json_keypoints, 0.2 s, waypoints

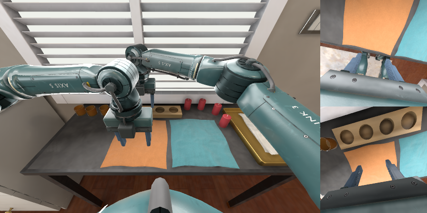R 502 75 138, 1 0 -100, 0 -100 0, 68. L 311 75 138, 0 -1 -100, 0 -100 1, 68. Base. Head 0 38. Camera 116 0 430, 79 0 -62, 0 -100 0
{"right": {"points": [500.9, 75.0, 257.7, 501.7, 118.4, 137.6, 501.5, 30.7, 137.9]}, "left": {"points": [310.9, 76.6, 258.4, 310.9, 31.6, 138.8, 311.0, 119.3, 138.0]}, "base": [0.0, 0.0, 0.000], "head": [0.000, 0.664]}

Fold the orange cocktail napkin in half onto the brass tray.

{"right": {"points": [500.9, 74.5, 257.8, 501.7, 118.2, 137.7, 501.5, 30.5, 137.9]}, "left": {"points": [310.8, 76.3, 258.5, 310.9, 31.3, 138.9, 311.0, 119.1, 138.0]}, "base": [0.0, 9.0, 0.000], "head": [-0.003, 0.665]}
